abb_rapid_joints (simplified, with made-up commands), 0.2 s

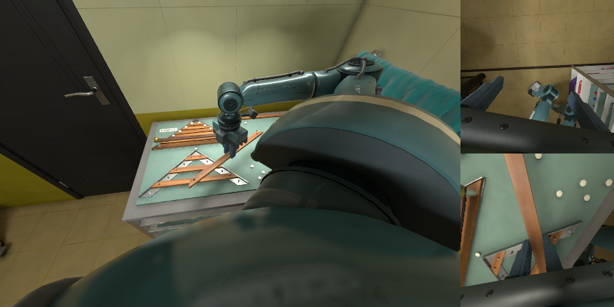R joints 56 87 -66 131 82 -84 -40, 312 -346 98, 0 0 -100, -99 11 0, 20. L joints 98 97 -78 121 -81 107 -123, 302 435 238, 1 0 -100, 52 -85 0, 110. Torso joints 266. Base. Head -51 48. Camera 79 -61 504, 42 -52 -75, -78 -63 0
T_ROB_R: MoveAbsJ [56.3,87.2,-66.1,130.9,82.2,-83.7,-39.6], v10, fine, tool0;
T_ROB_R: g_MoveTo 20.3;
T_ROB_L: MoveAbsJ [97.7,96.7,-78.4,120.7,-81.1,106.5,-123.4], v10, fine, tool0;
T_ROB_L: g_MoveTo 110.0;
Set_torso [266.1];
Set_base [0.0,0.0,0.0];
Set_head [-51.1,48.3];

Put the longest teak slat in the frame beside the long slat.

T_ROB_R: MoveAbsJ [57.2,75.9,-64.9,132.0,79.5,-90.0,-13.6], v300, fine, tool0;
T_ROB_R: g_MoveTo 0.0;
T_ROB_L: MoveAbsJ [97.7,96.7,-78.4,120.7,-81.1,106.5,-123.5], v10, fine, tool0;
Set_base [0.1,-0.1,0.0];
